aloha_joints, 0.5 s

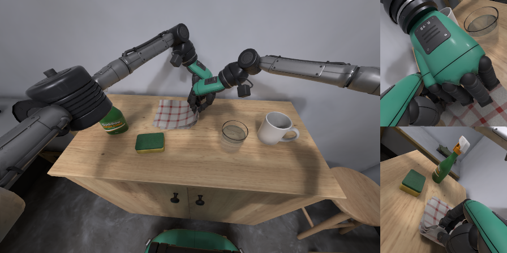R joints 102 32 -101 83 130 -46 -55, 541 14 139, 1 17 -99, 5 98 17, 0, tips 15 45 122, 22 57 126, 4 59 127, -12 49 120, -28 53 110. L joints 91 9 -73 43 98 -79 -62, 625 16 139, 1 13 -99, 3 99 13, 0, tips 13 -56 117, 24 -57 126, 3 -58 126, -13 -51 121, -27 -53 110. Torso joints 211. Base. Head 5 40. Camera 155 7 496, 65 7 -76, 8 -100 -1
[1.585, 0.165, -1.272, 0.753, 1.715, -1.386, -1.075, 0.00, 0.013, -0.056, 0.117, 0.024, -0.057, 0.126, 0.003, -0.058, 0.126, -0.013, -0.051, 0.121, -0.027, -0.053, 0.110, 1.773, 0.564, -1.771, 1.454, 2.267, -0.801, -0.954, 0.00, 0.015, 0.045, 0.122, 0.022, 0.057, 0.126, 0.004, 0.059, 0.127, -0.012, 0.049, 0.120, -0.028, 0.053, 0.110, 0.211, 0.000, 0.000, 0.000, 0.086, 0.699]

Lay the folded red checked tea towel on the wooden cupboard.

[1.578, 0.135, -1.273, 0.714, 1.708, -1.375, -1.088, 0.00, 0.020, -0.078, 0.102, 0.020, -0.035, 0.114, 0.005, -0.044, 0.119, -0.013, -0.051, 0.121, -0.027, -0.053, 0.110, 1.755, 0.585, -1.770, 1.465, 2.261, -0.797, -0.968, 0.00, 0.021, 0.079, 0.101, 0.020, 0.033, 0.114, 0.005, 0.044, 0.119, -0.012, 0.047, 0.119, -0.028, 0.053, 0.110, 0.211, 0.000, 0.000, 0.000, 0.084, 0.698]
